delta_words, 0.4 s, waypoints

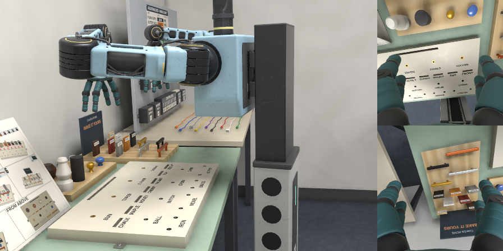R -136 158 1635, 0 100 0, -37 0 -93, 112, tips 19 -66 131, 19 66 131, -19 66 131, -19 -66 131. L -286 172 1266, 0 100 -1, 37 0 93, 112, tips 19 66 131, 19 -66 131, -19 -66 131, -19 66 131. Base. Camera 1238, -1 19 98, 100 4 0

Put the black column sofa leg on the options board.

R right 2 up 2 near 4 tipaway 0 L right 2 up 2 near 4 tipaway 0 B498501500
